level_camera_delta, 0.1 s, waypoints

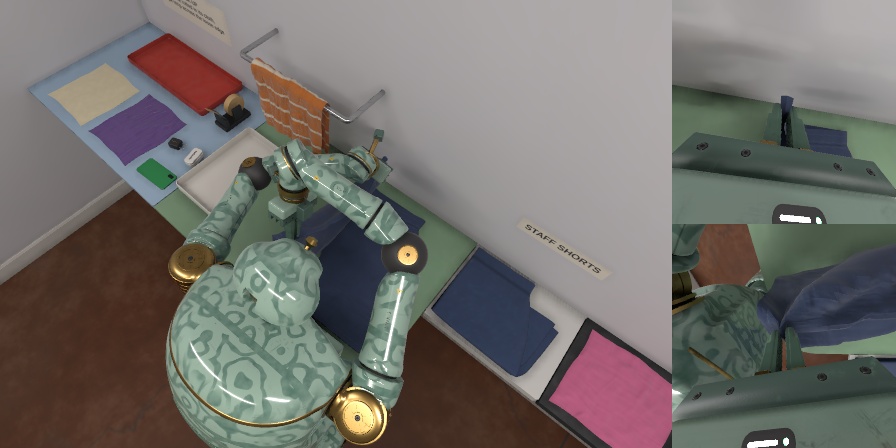R -108 836 468, -10 96 -26, 64 26 72, 7. L 130 945 767, 38 70 60, 75 14 -64, 9. Base. Camera 1129, 0 86 51, 100 1 0

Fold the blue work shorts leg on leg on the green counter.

R498498502500500500498 L500500501500500500491 B500499500
